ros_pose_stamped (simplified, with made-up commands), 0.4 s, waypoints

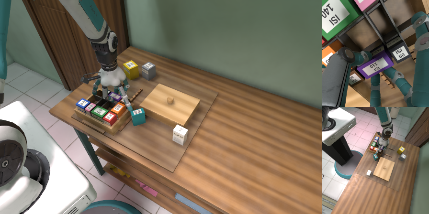R 458 247 85, -2 1 -100, 97 24 -2, 31, tips 0 -24 147, 90 -29 145, 13 19 147, -13 19 147, -95 -31 143. Base. Camera 149 -304 685, 48 46 -75, 68 -73 -1
pose: {position: {x: 0.4584, y: 0.2466, z: 0.0847}, orientation: {x: -0.616, y: -0.788, z: 0.002, w: 0.009}}
gripper: {position: 0.0308}
thumb: {thumb_x: 0.0000, thumb_y: -0.0240, thumb_z: 0.1474}
index: {index_x: 0.0898, index_y: -0.0291, index_z: 0.1448}
middle: {middle_x: 0.0132, middle_y: 0.0193, middle_z: 0.1469}
ring: {ring_x: -0.0133, ring_y: 0.0187, ring_z: 0.1471}
little: {little_x: -0.0948, little_y: -0.0311, little_z: 0.1432}
base: {forward: 0.0000, left: 0.0000, turn_left: 0.000}

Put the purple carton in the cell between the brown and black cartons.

pose: {position: {x: 0.4616, y: 0.2254, z: 0.1071}, orientation: {x: -0.616, y: -0.787, z: 0.004, w: 0.013}}
gripper: {position: 0.0361}
thumb: {thumb_x: 0.0000, thumb_y: -0.0279, thumb_z: 0.1474}
index: {index_x: 0.0939, index_y: -0.0301, index_z: 0.1428}
middle: {middle_x: 0.0153, middle_y: 0.0221, middle_z: 0.1467}
ring: {ring_x: -0.0164, ring_y: 0.0214, ring_z: 0.1468}
little: {little_x: -0.0988, little_y: -0.0320, little_z: 0.1415}
base: {forward: 0.0002, left: -0.0005, turn_left: 0.000}
